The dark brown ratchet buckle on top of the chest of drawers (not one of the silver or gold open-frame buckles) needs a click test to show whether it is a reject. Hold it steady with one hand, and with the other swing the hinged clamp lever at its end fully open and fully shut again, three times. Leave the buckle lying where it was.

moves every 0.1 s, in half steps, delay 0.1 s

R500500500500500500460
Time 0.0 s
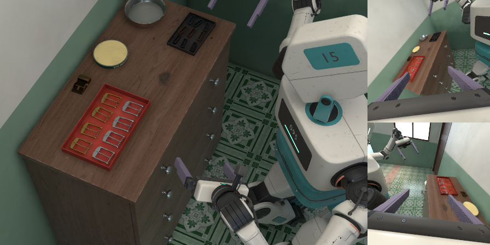C556 R532838580452549427415498553128e602870626 L510849457473553580593535509128e569871378

R477508500503500500460
R443522500507500499460
R417534499510500496500
R404538501511500497460
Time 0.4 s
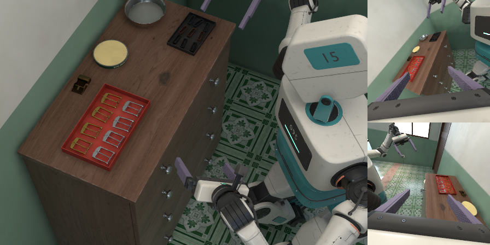C556 R521842580454553429415497553103e597867628 L510849457473553580593535509128e569871378

R398540501513500499460
R395540501514502497470
R397542499514502497500
R398542501513502499500
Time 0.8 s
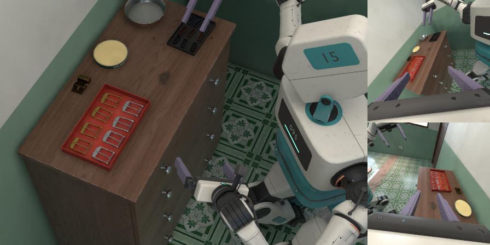C556 R499851580456561434415494552054e583861630 L510849457473553580593535509128e569871378

R398542501513502499500
R397542499513502499500
R397542499513502499500
R397542499513502499500
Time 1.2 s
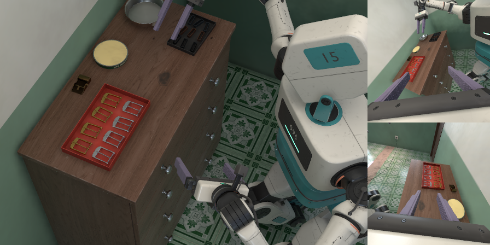C556 R473862580457568441415491551054e567858629 L510849457473553580593535509128e569871378

R397544499514502497500
R397544499514502497500
R398544498513502499500
R398546498513502499500
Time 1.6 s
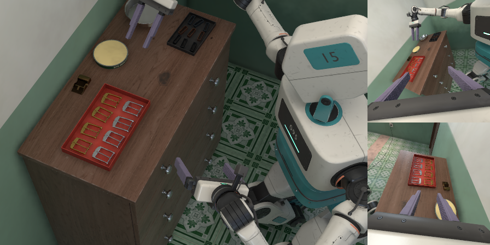C556 R454870580459574447414489550054e546858622 L510849457473553580593535509128e569871378

R400546496513502499500e418498450
R401548495513500499500e419492443
R404548495514500500500
R408550493514502500500
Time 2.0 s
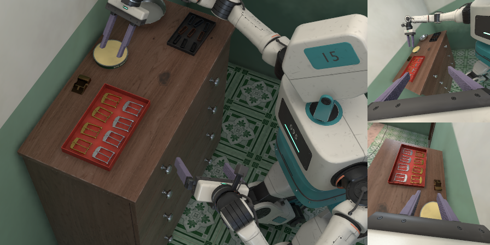C556 R432881579461580454414486548054e527857610 L510849457473553580593535509128e569871378

R421548492513502499500
R439544488510502499500
R463532492
R484512499
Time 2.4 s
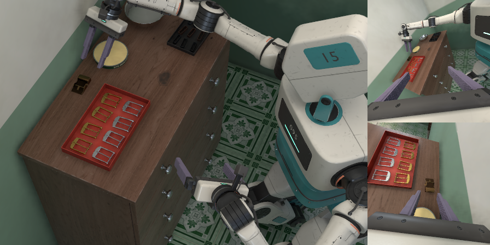C556 R419891577463584460413485548054e516856597 L510849457473553580593535509128e569871378

R496500501501502501500
hold
hold
R494514494
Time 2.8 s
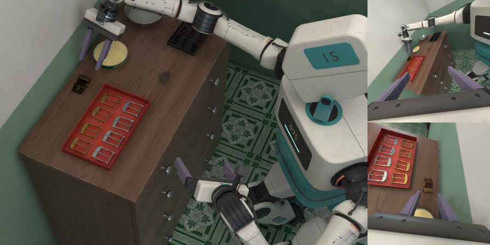C556 R419891577462584460414484548054e516856596 L510849457473553580593535509128e569871378

R487534485500498500500
R481546476
R481546476500498500500
R484538482
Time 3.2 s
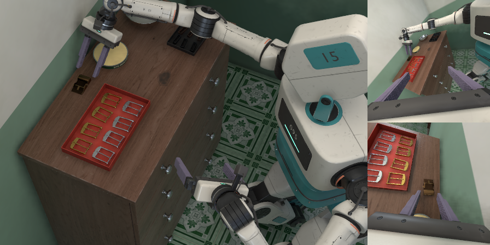C556 R415901572463584460413484547054e514859593 L510849457473553580593535509128e569871378

R489526486
R493516493
hold
hold
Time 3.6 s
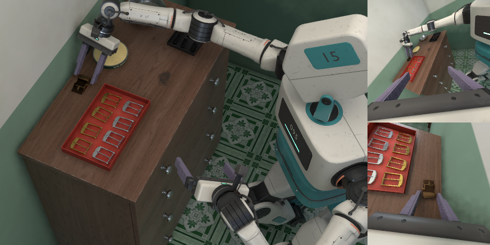C556 R414903571463584460413484547054e512860591 L510849457473553580593535509128e569871378

R497506497501500501460
R497506497501500501460
R496506499500500500460
R496504499500500500460
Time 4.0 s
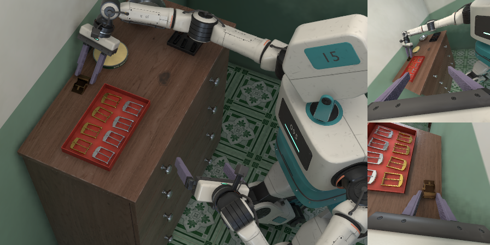C556 R414903571463584460413484547041e512860590 L510849457473553580593535509128e569871378

R499506501500500500490
R499510501501502501490
R499510501501502501490
hold
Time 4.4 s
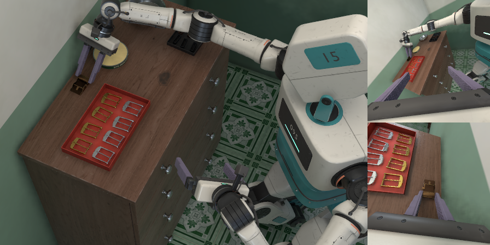C556 R414902571462583460413483547041e513860591 L510849457473553580593535509128e569871378

R499510501
R499510501501500499500
hold
hold
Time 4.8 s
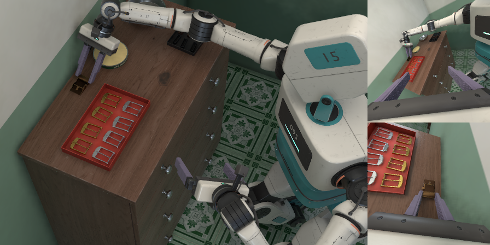C556 R414902571462583459413484547040e512860591 L510849457473553580593535509128e569871378

R501488499 L499500501500500500460
R506466494 L499500501500500500460
R518442484500510500500 L500500500500500500460
R532436476499520499500
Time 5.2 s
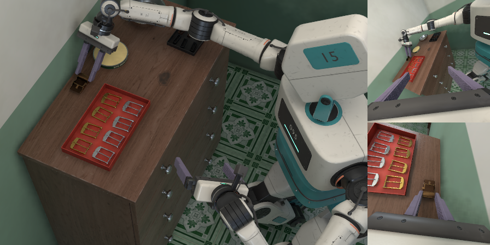C556 R415896569461584461415484550040e514858594 L510849457473553580593535509122e569871378

R544444467499526499500 L500500500500500500460
R551454460497532497500 L500500500500500500460
R556464454496534499500 L500500500500500500460
R559470452496534499500 L500500500500500500460
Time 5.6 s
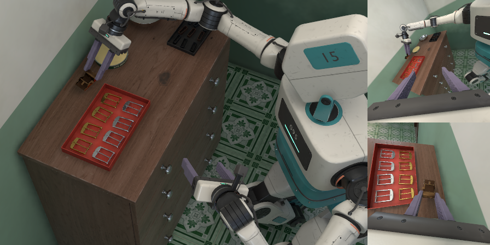C556 R426885561454584471429485569040e522857605 L510849457473553580593535509084e569871378

R561478450497536497500 L500500500500500500460
R561482450497536497500 L501500499500500500460
R562486452497536497500 L501500499500500500468
R565492452497536497500e496484493 L500500500
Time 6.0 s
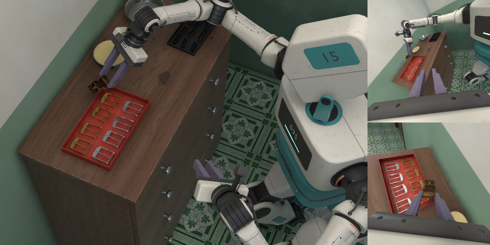C556 R441881549447584485453487587040e525856607 L510849457473553580593535508012e569871378

R563498450499536496500e487484485
R563500450497536497500
R565504452497536497500
R566510453497536497500
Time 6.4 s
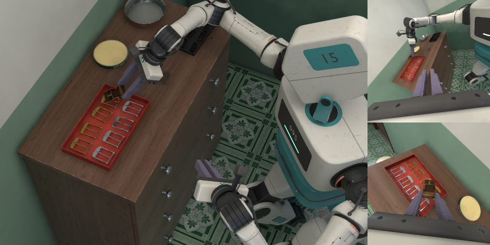C556 R453881539446584497475488596040e521854603 L510849457473553580593535508012e569871378

R565514452497536497500
R562518452497536497500
R561524453497536497500e467478445
R562532454499536496500e471470446
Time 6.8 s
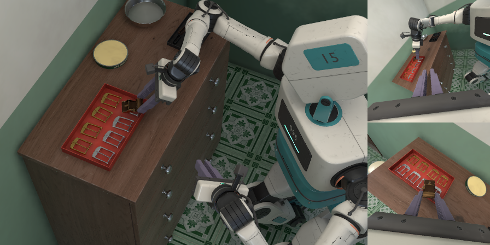C556 R467885528448585510502490599040e514851592 L510849457473553580593535508012e569871378

R559542457497536497500e476466442
R551550463499534499500e480470446
R538554473499522499500e488474460
R527554481499510499500e496480479 L499504499499498501500
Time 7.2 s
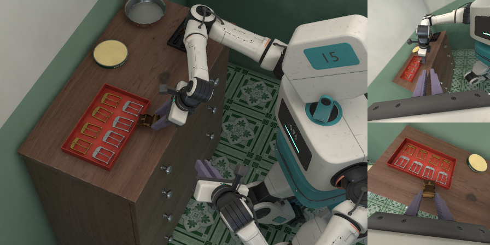C556 R478896520452585521525490596040e509844581 L510849457473553580593535508012e569871378

R515544490499504499500e499488490 L494524486493496507500
R507530496499502499512e500494497 L487548476486494514500
R501516499 L482568490479490519500
L480578517476488521500
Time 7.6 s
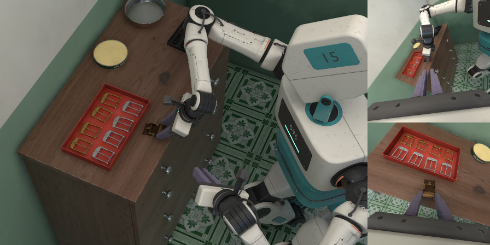C556 R480903519453586522527491596040e509842579 L507858454464557573589544509012e573875376

L480576543475488523500
R500502500500498497500 L481566557475488523500
R499500501494498486500 L481556568475488523500
R496500501489500475500 L482548572473488524500
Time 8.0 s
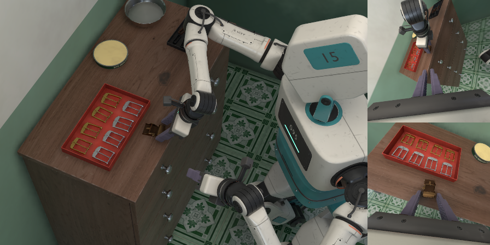C556 R480903519459589519526492596052e510843581 L503875468445562556577563506012e571879378

R496502501486500469500 L482544575473488524500
R497502500486498466500 L482540575476486524500
R499502499486498466500 L479536575476486524500
R497502500486498469500 L476536575475488526500
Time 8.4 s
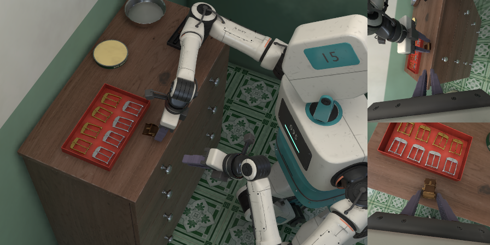C556 R479903519480598509524496597052e511845585 L499883483431560540566575501012e558878391

R497502500486498469500 L475532577475488526500
R499502501487500470500 L475532577475488523500
R499500501491500483500 L472532579477490520500
R500500500497500494460 L471532581485492516500e460472595
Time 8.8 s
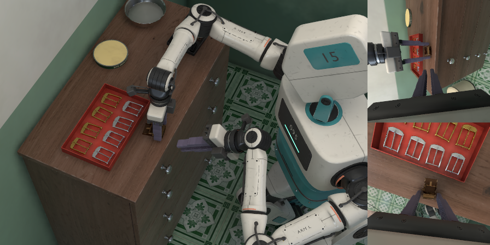C556 R479904519500600500522500597052e511848586 L494890500418553523552585491012e546876413

R500500500500500500460 L468532575492496509500e471458575
R500500500500500500460 L465532567e481456560
R500500500 L469528551e488460544
R500502500500500500460 L475522534e493480530
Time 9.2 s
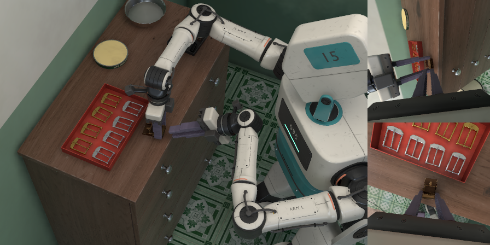C556 R479904519500600500522500597040e511848586 L487898516415550519548587488012e541866427

R500506500 L485512516
R501512501 L494502506
hold
hold
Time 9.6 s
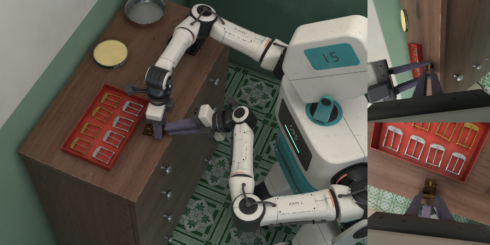C556 R479904519500600499523501597040e511848586 L485899518416550519549586488012e541866429

hold
L490512501500502500500
R503514503 L482522507500504500500
L480520506
L483514506
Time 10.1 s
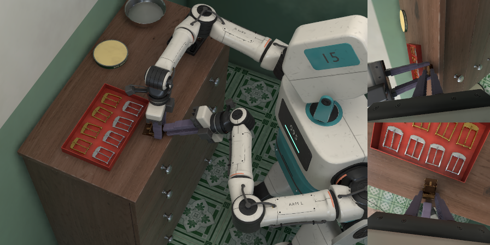C556 R479904519500600499523501597040e511848586 L483901518416550521549587488012e541868429

R504520504
R507528504 L496500501
R510540507 L489484503
R514548508 L482466504
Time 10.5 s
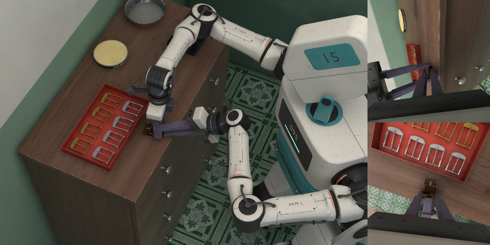C556 R479904519498600498523502597041e511849587 L481902519416551521549586487013e541867430

R514548508504498496500 L475452506
L470440504
R514536506 L473438502
hold
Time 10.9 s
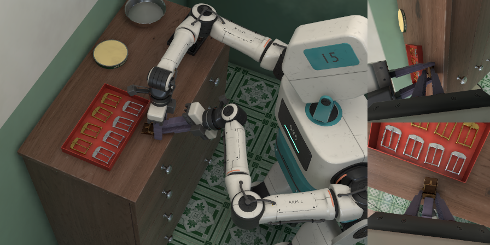C556 R479906520497600499523501597041e512849588 L479898520419554521553584486014e540863431

hold
hold
hold
hold
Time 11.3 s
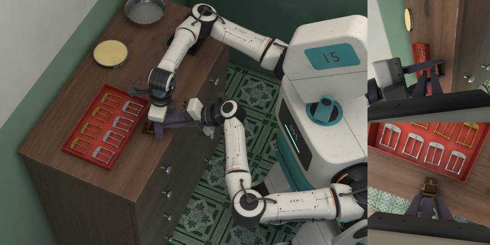C556 R480906520498600500522500598040e511849587 L477893520416550521549586488012e540863431

hold
L494502500
hold
hold
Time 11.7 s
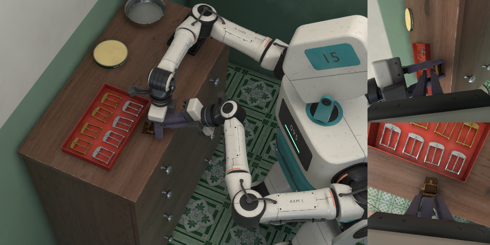C556 R480906520498600500522500598040e511849587 L477893520416550521548587488012e540863431

hold
R506520500 L523508494
R501508501499500496512 L544516490
R500506500 L537528494500496500500
L520534503500494500500
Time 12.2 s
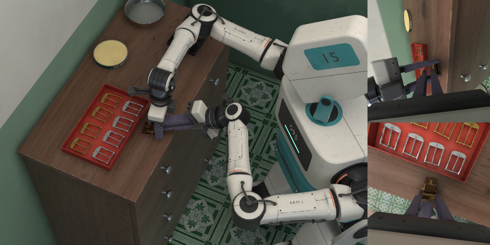C556 R480906520499600500522500598040e511850588 L483896518416550521548587488012e541865430

L509522506
R500506500
L500502500
hold
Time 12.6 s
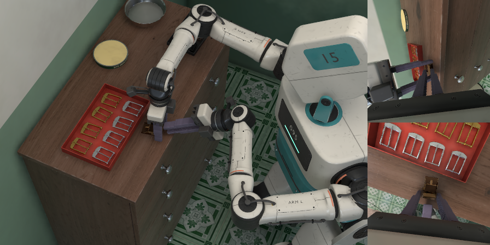C556 R480906520499600500522500598052e511849587 L484899519415550519549587489012e541866431

hold
hold
R494496503501502499500e500490497 L499500499500502500500
R489490506 L496500499
R492490503
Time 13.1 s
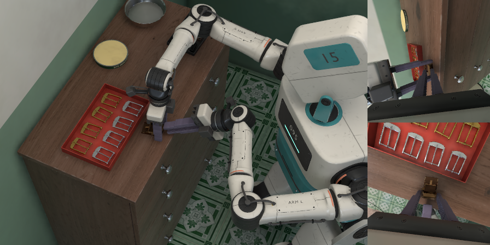C556 R479905520500600500523500597052e511848587 L484899519416550520549587489012e541866430

hold
hold
R500500500500500500460
R500500500500500500460
R500500500500500500460
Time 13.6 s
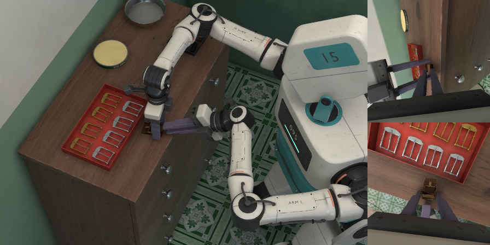C556 R478904520500600500523500597050e511848587 L484899519416550520549587489012e541866430

hold
R500500500500500500460
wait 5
R500502500
R501506501
R501512501
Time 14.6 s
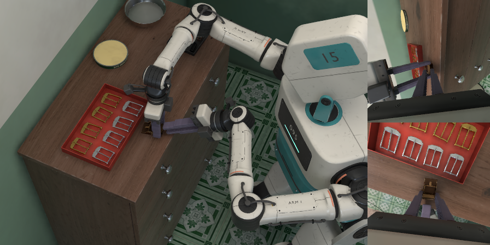C556 R478904520500600500523500597040e511848587 L484899519416550520549587489012e541866430

hold
R501512501500500500500
hold
hold
L489512506
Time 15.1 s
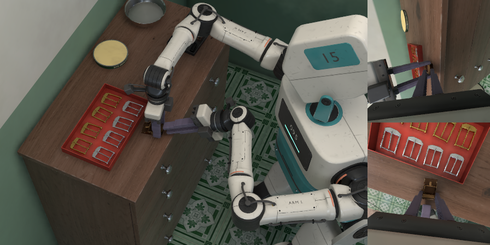C556 R478904520500600500523500597040e511848587 L484899519416550520549587489012e541866430

L479520510
L477520509
R503514503 L483514503
R506520503 L490506501
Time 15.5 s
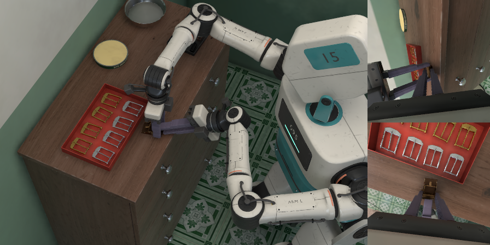C556 R478904520499600500523500597040e511848587 L480902520415550520548587489012e541868432

R507530504 L490504501
R511540506 L484488502
R516548507 L479470502
R516550507 L476456502
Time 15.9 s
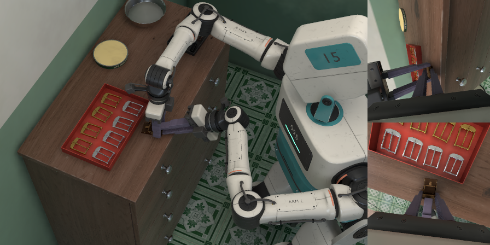C556 R478905520497600499524502597041e512849588 L480902520417552519551585488014e540866432

L472442500
L472440500
L484468499
hold
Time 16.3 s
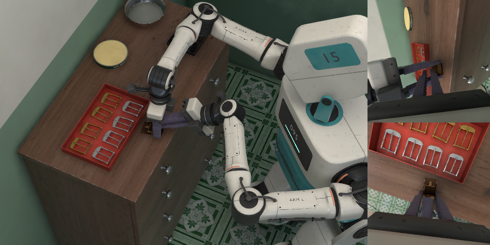C556 R478905521496600500523501597040e512848588 L477894520416551520549586489012e540863433

hold
R509528503 L483504506
R503512500 L472506509
R503508500 L479512507
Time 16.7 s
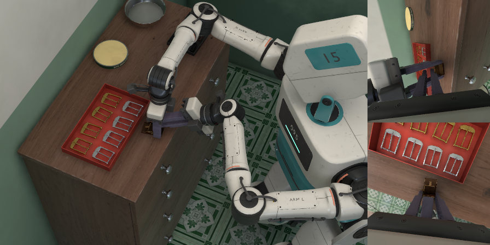C556 R478905521497600500523501597040e512848588 L473894522416550520549587489012e540863434

L496516501
L510514499
L520510494
L527510493
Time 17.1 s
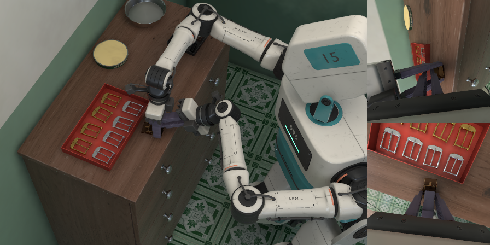C556 R478905520498600500523501597040e512848588 L475897521415550520548587489012e540864433

L527510493
L517510497499500496500
L506516500499500493500
L499540501497500489500
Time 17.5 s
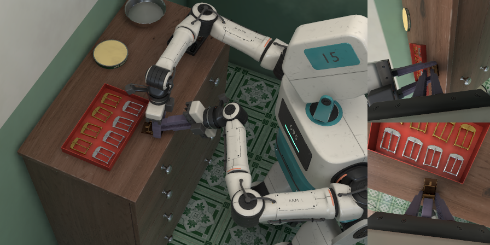C556 R478905520498600500523500597040e512848588 L479898520416551519549586488012e540865432

L499564501497500486500
L499566501497500486500
L499554501
L496518501499500496500
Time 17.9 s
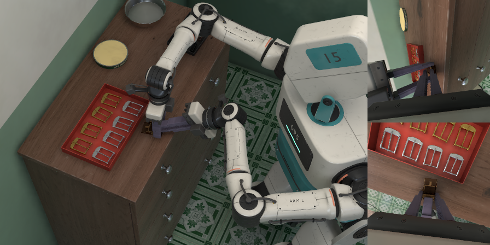C556 R478905520498600500523500597040e512848587 L479900521417553519552585488009e540866433

L496488499499500501500
L506486497501500504500
L513492496503500506500
L511514497500500503500
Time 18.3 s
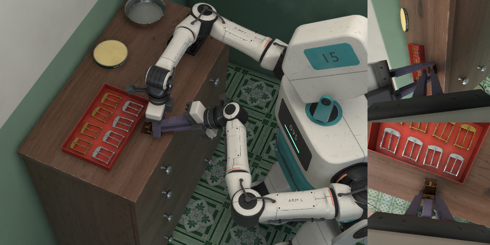C556 R478905520498600500523500597040e512848587 L481899520416550520549587489012e540865431

L503524500
L500518500
hold
hold
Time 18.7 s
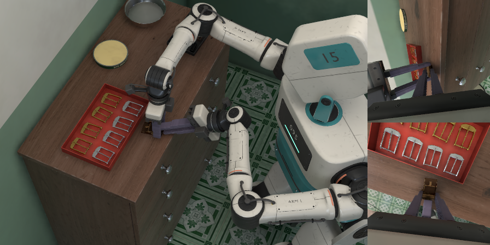C556 R478905520498600500523500597040e512848587 L482902520416550520548587489012e541867432

hold
R503510500 L490506501
R503514500 L482510504500502500500
R504520501
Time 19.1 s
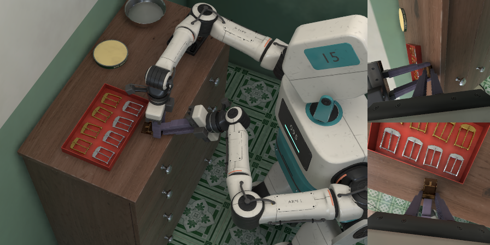C556 R478905521498600500523500597040e512848587 L480902520416550520548587488012e541867432

R509528503 L490504501
R513538504 L486488503
R517548506 L480470503
R517550506 L476454502
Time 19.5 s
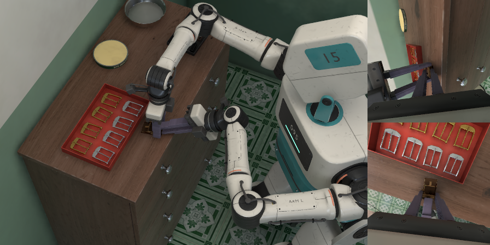C556 R478905521496600500523501597040e512849588 L480901520418553520552585487015e540866432

L472440503
R517552506 L472438503
hold
hold
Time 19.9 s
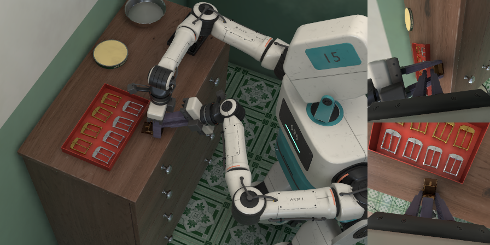C556 R478905521495600500523501597040e512849588 L476893521416550520549586488012e540862432

hold
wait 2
L494502500
hold
hold
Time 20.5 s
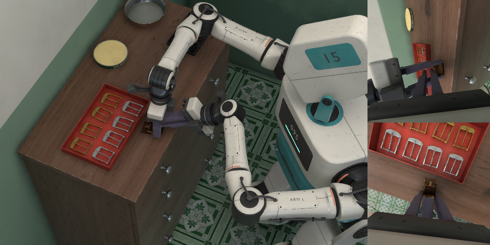C556 R478905521495600500523501597040e512849588 L476893521416550520548587488012e540862432

hold
R509532503 L483506506
R504516499 L470508510
R503512500 L479514507
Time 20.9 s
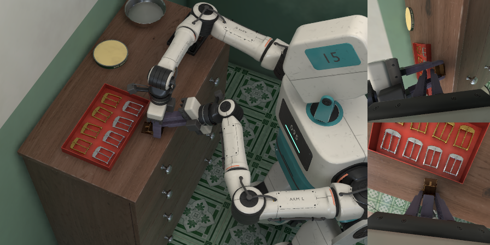C556 R478905521497600500523501597040e512849588 L473894522416550520548587488012e540862434

L496516501
L510514499
L518512496e501514493
L525510494
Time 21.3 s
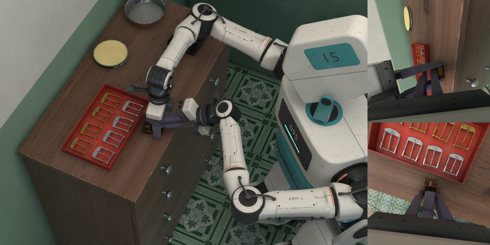C556 R478905521497600500523500597040e512849588 L475896522416550520548587488012e540864433

L527512493
L516512496500500497500
L504516499499500493500
L500542500497500489500
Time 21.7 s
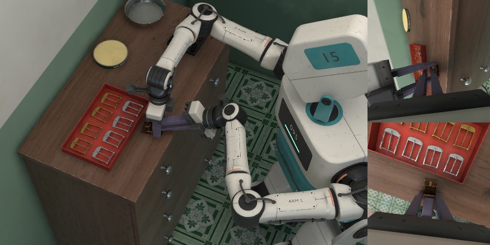C556 R478905521497600500523500597040e512848588 L478898521416551520549586488011e540865432

L499566501496500484500
L497566500496500484500
L499556501
L500524500499500493500
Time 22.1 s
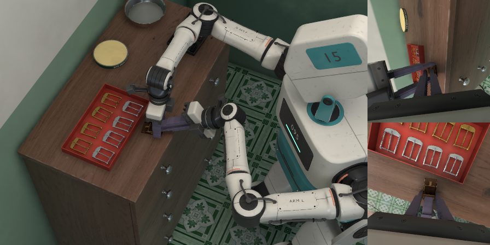C556 R478905521497600500523500597040e512849588 L478900521417552520551585488009e540866433

L504496499500500500500
L511496497501500501500
L518506496501500501500
L513518496
